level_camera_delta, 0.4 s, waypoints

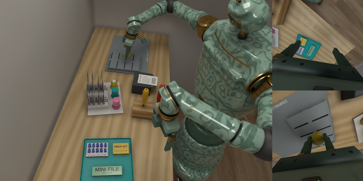R 13 847 1117, -12 99 0, -22 -3 -97, 37. L 146 678 423, 0 100 0, 30 0 -95, 110. Base. Camera 955, 6 73 68, 100 -8 0

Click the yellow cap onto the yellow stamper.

R460486362502469510463 L500500500500500500500
